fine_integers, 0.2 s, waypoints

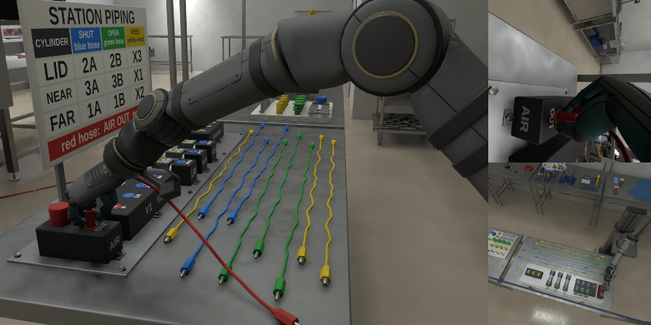R 645 -194 63, 30 -44 -85, 80 60 -3, 6, tips 11 28 103, 13 55 106, 5 38 53. Base. Camera 295 355 357, 18 -93 -31, -98 -20 0
64502,-19426,6327,11611,23620,-3689,591,1077,2810,10326,1268,5526,10570,541,3797,5251,0,0,0

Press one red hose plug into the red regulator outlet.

64539,-19440,6296,11611,23618,-3687,931,1174,2374,10428,1267,5594,10570,540,3597,5865,-22,25,3
